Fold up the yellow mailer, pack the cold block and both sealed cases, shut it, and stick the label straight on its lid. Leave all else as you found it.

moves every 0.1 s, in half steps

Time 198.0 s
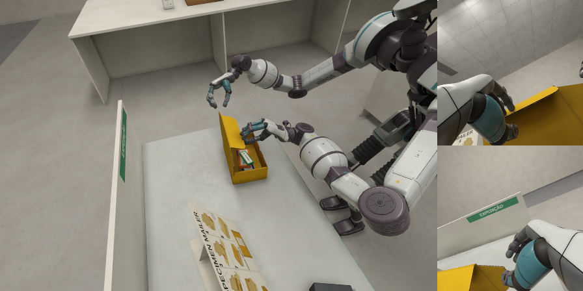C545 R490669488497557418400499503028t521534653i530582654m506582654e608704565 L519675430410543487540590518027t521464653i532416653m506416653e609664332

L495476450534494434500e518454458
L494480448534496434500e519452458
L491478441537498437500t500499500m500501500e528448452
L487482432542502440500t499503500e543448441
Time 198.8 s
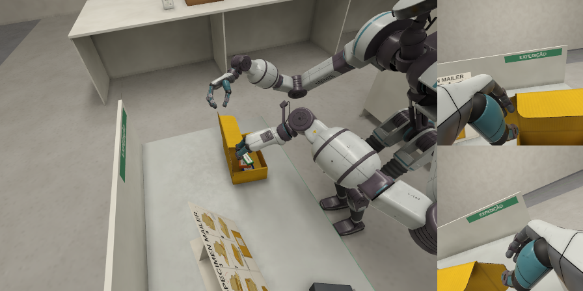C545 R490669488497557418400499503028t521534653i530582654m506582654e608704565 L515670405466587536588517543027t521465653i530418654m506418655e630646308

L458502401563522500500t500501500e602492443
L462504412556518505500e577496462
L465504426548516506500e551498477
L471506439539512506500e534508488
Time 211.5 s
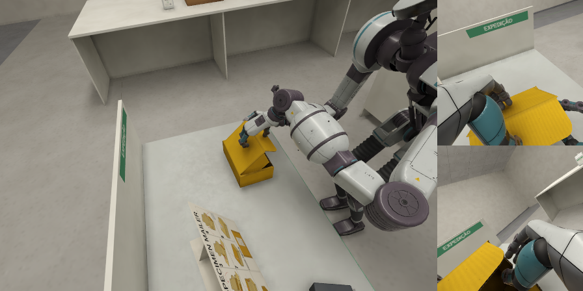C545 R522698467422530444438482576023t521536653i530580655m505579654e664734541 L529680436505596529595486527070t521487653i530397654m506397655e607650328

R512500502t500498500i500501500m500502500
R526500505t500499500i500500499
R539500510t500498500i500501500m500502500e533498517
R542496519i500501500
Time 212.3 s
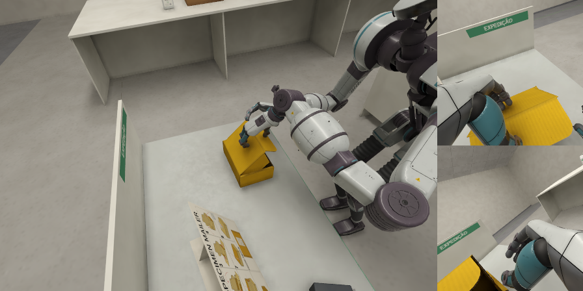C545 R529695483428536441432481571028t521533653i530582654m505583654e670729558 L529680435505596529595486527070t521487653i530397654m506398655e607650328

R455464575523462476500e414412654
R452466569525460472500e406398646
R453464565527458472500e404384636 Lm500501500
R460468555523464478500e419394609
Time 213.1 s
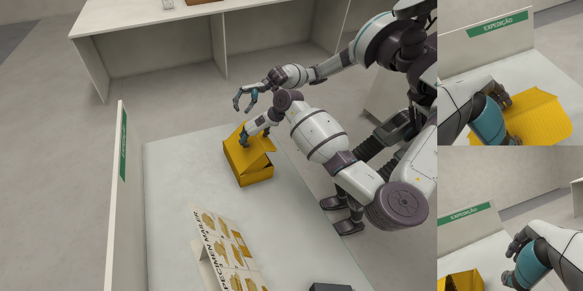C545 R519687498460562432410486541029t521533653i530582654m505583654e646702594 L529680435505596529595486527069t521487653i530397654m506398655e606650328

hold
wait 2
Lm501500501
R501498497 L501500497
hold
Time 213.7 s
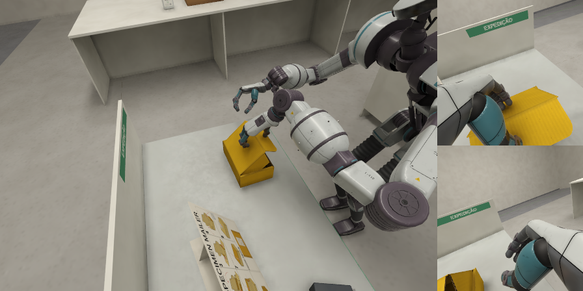C545 R519687498460562432410486541029t521533653i530582654m505583654e646702594 L529680435506596529595486527070t521487653i530397654m506397654e607650328

R501500497 L500502500
hold
Lm499500500
Lt500499500i500501500
L504506500496500510500
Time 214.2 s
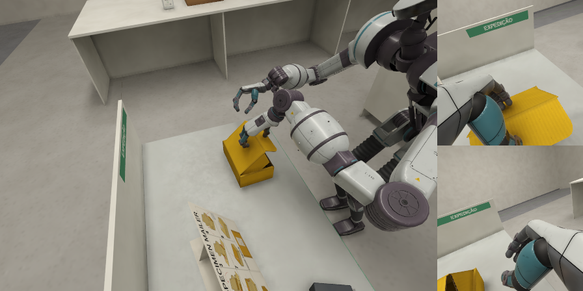C545 R519687498460562433410486541029t521533653i530582654m505583654e646702593 L529680435505596529595486527070t521487653i530397654m506397655e607650328

L509512501493500525500t501494500i500504500m500502500
L512518502489500532500e518512486
L511520500490498534500t500494500i500504500m500503500e519516488
L512522502488498539500t499496500i500504500m500504500e520526490
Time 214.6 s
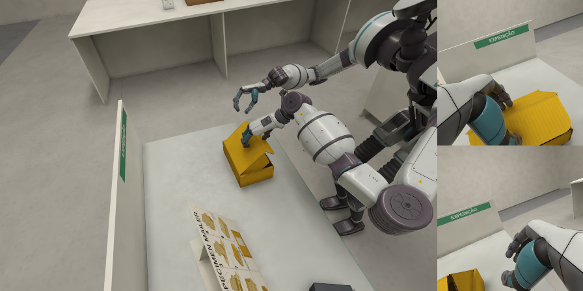C545 R519687498460562432410486541029t521533653i530582654m505583654e646702594 L530682435487596523596507528062t522482653i530401655m506399655e610652326

L510528504488500546500t499496500m500504500e525538492
L510532504487500546500t499496500i500503500m500504500e524542497
L512532502487500546500t500495500i500503500m500504500e525544498
L512536504489500541500i500503500e523546504
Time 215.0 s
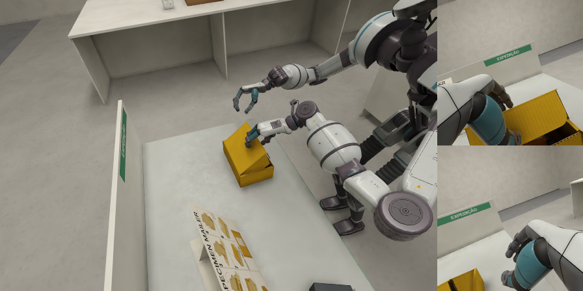C545 R519687498460562432410486541029t521533653i530582654m505583654e646702594 L531687435458589515589538526054t522478653i530405655m506403655e614659325

L515538505490500534500t500496499i500504499m500504499e523546504
L517540506492500527500t500496499m500504499e519542505
L519542505493500520500i500503500e517536506
L515532505496500512500t500496500m500504500
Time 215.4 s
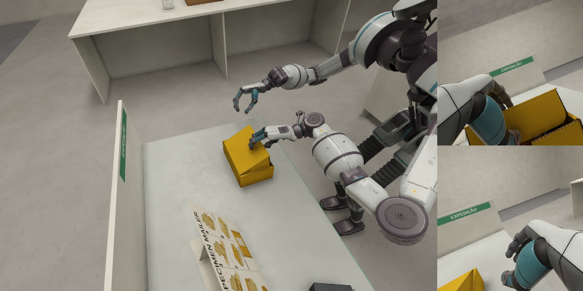C545 R519687498460562433410486541029t521533653i530582654m505583654e646702594 L533694436441580510580556523050t522476653i530408654m506404654e618668325

hold
hold
hold
L505502507494494491500m500504499
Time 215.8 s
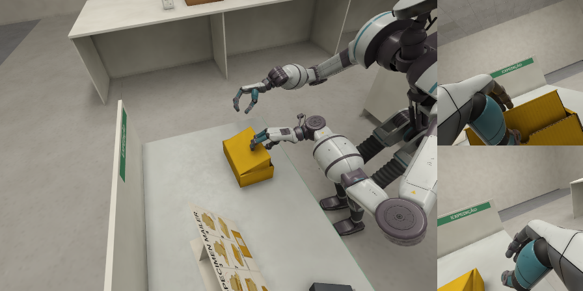C545 R519687498460562433410486541029t521533653i530582654m505583654e646702593 L534695437439579509578558523049t522476653i530408655m506404655e619669326

L512500514491490482500t500499500i500501500m500502500
L515502516496492474500t500501500i500499500m500499500
L515508511502496469500i500499500m501500500e478490515
L515514505507498469500t500502500m500501500
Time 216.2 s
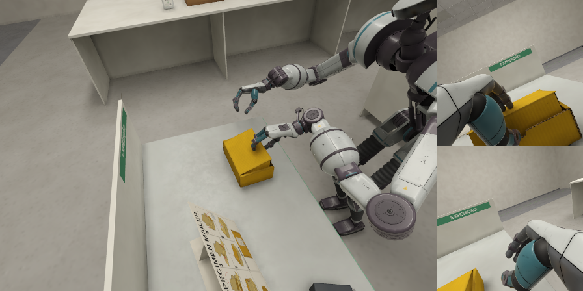C545 R519687498460562432410486541029t521533653i530582654m505583654e646702593 L537696439451587504585546525051t522475653i530407655m506401655e614669330

L515518505507500474500m500502500
L512526504506500483500t500502500i500499500m499501499
L512530504t500502500i500498500
L510530503t500506500i500494500m500498499
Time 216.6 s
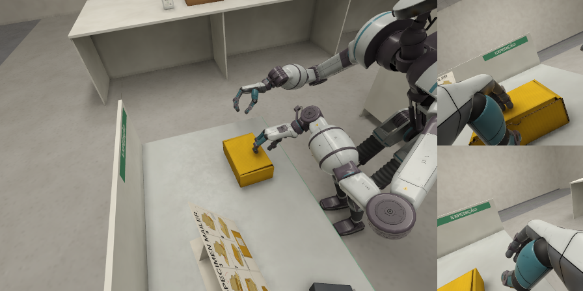C545 R519687498460562433410486541029t521533653i530582654m505583654e646702593 L540701439463592507590534527054t522477653i530406655m506400655e614670331

L510526503t500509500i500491500m500495499e504508500
L504520500500500500500t500512500i500489500m500491499
L502514499t500510500i500491500m500490500
L497490499m500492501
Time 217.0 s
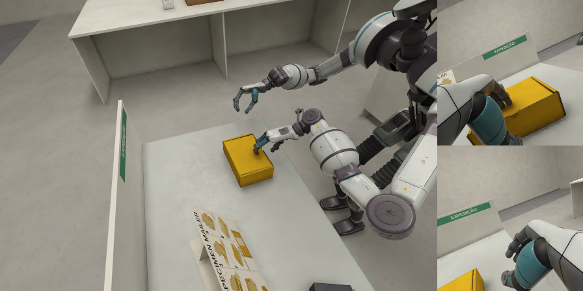C545 R519687498460562433410486541029t521533653i530582654m505583654e646702594 L542704440462592507590535527075t522489653i530395655m506393653e615671331

L496460500m500493501
L496436500m500499501e482470499
L500434500m500504500e480466499
L500456500m500506500
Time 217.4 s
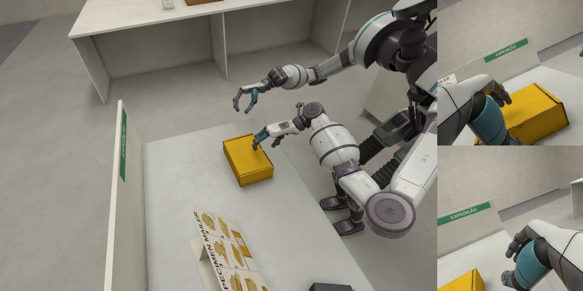C545 R519687498460562433410486541029t521533653i530582654m505583654e646702593 L541694440462592507590534527081t522492653i530393655m506388654e612666330

hold
hold
hold
hold
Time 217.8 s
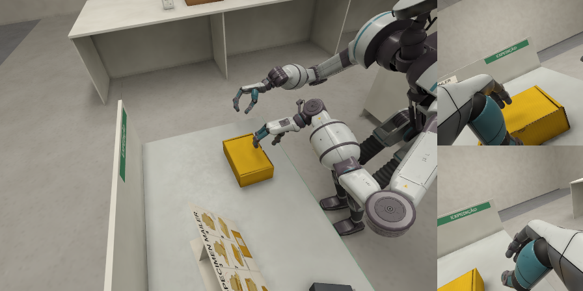C545 R519687498460562433410486541029t521533653i530582654m505583654e646702593 L541692440463592507590534527079t522492653i530393655m506392654e611666331

Le505514502
Le516538508
Le526558515
Le529566518
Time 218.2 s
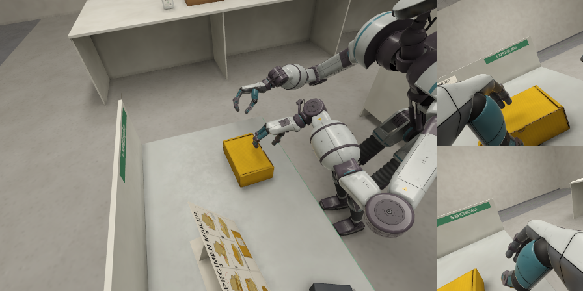C545 R519687498460562432410486541029t521533653i530582654m505583654e646702594 L541692440463593508590534527079t522492653i530393655m506392654e614672332

Le531566522
Le529566525
L500500500e531564528
Le532566530
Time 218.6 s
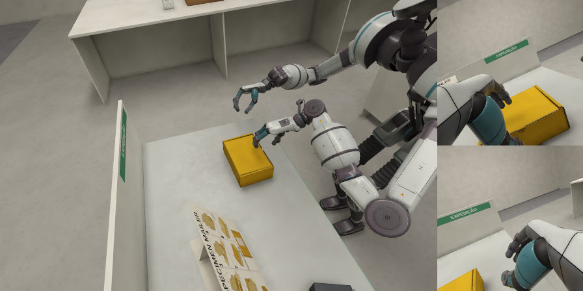C545 R519687498460562433410486541029t521533653i530582654m505583654e646702594 L541692440463593508590534527079t522492653i530393655m506392654e620685337

Le533564534
L502502499e534564536
Le534562540
Le535560544
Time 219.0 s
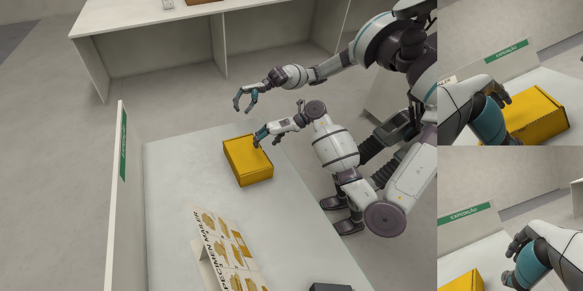C545 R519687498460562433410486541029t521533653i530582654m505583654e646702594 L541692440463593508590534527079t522492653i530393655m506392654e626698344

L500502500e535558548
Le529548540
hold
L500500500498500501500
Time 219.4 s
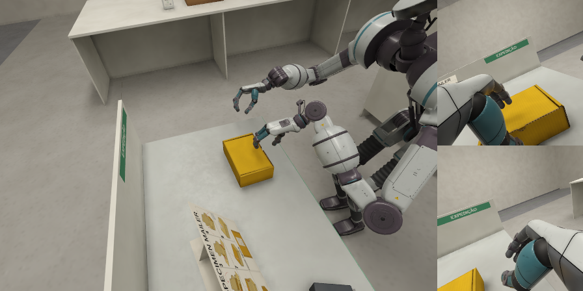C545 R519687498460562432410486541029t521533653i530582654m505583654e645703594 L541692440463592508590534527079t522492653i530393655m506392654e632707351

hold
R500500500 L500500500
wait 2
Li499498500m500502500
Lt499506501i497492501m500517495
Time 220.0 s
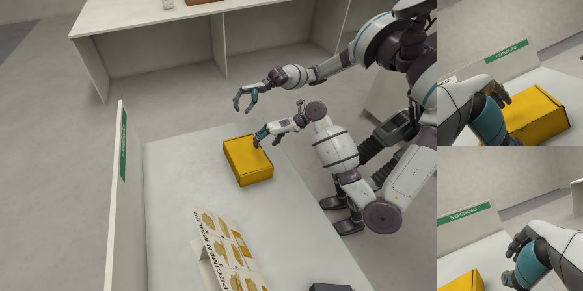C545 R519687498460562433410486541029t521533653i530582654m505583654e645703594 L541692440463592507590534526079t522492653i529392655m506394654e632707351

Lt500514500i495485500m501543473
Lt500518499i493485499m502548451
Lt500516498i494487497m502532448
hold
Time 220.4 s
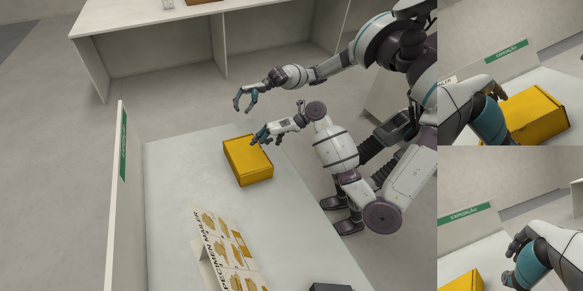C545 R519687498460562433410486541029t521533653i530582654m505583654e645703594 L541692440463592507590534526083t521512652i522373653m508445601e632707351

Lt500504499i499496499m501502488
Lm500501496
hold
Lt500497501m500500498
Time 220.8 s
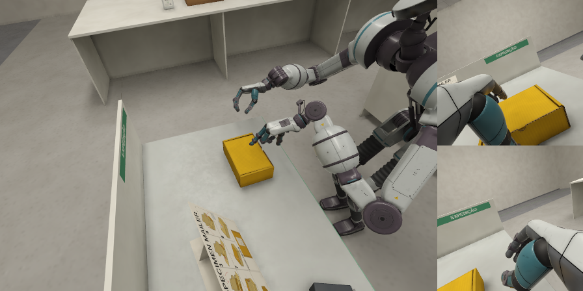C545 R519687498460562433410486541029t521533653i530582654m505583654e645702594 L541692440463592507590534526085t521514652i521370653m508446593e632707351

R494500490508484503500 L491490467505500496500t500491501i500504501
R483500474519460510500 L477474417511502489500t500488501i500507502
R473498466529444514500 L467462375515502483500t500488501i500509502e530454414
R472500462533440517500 L467462365515504483500t500489500i500510501e532446409
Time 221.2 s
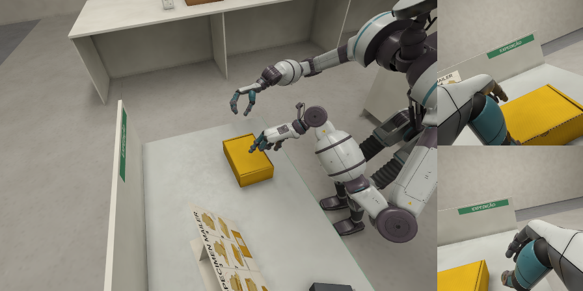C545 R516687492474570433404476513029t521533653i530582654m505583654e638691601 L537687423470594514593525527068t521500653i522379655m509446593e635702342

R472500464530442516500 L471462369516504485500t500489500i500510500e536446414
R476500467528444515500 L477466375512504487500t500489500i500510500e541450421
R475496469528444515500 L484466377511502489500t500489500i500510500e545450425
R475498465528442517500 L492472374510502492500t500489500i500510500e557452427
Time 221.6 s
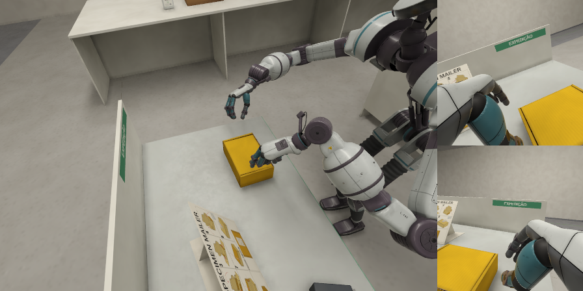C545 R512688486490581442410467470029t521533653i530582654m505583654e622672607 L534681399479595522595514527047t521487653i522393655m509446593e643691326

R473500461530440516500 L500476368509502496500t500490500i500510500e569454426
R474498457530438516500 L512478364508502499500t500491500i500510500e585452427
R476498456530438516500 L524484363505502502500t500492500i500510500e601450429
R476496456531438518500 L535486363503502507500t500492500i500511500e618444430
